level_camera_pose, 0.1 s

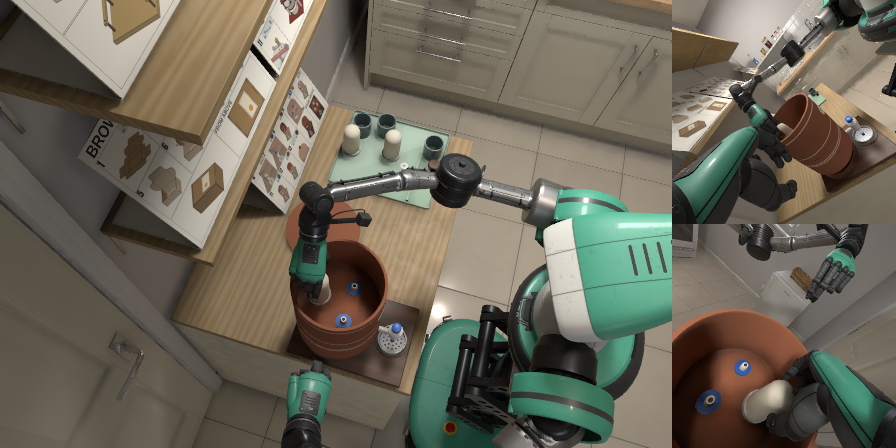R -45 1236 455, 0 100 0, -16 0 -99, 31, tips 15 15 125, 15 78 126, 6 43 74, -10 40 66, -21 39 59. L -46 1168 208, -11 95 29, -24 26 -94, 24, tips 15 -27 124, 23 -67 125, 6 -66 125, -10 -40 66, -22 -40 59. Base. Camera 1556, 0 90 43, 100 0 0
R489809364500600500484500401031t500500500i500500500m500500500r500500500l500500500 L489792302489595529476526406024t500500500i500500500m500500500r500500500l500500500 B500500500

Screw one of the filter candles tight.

R489809364500600501478501403028t500502500i500496500 Lt500499500l501500499
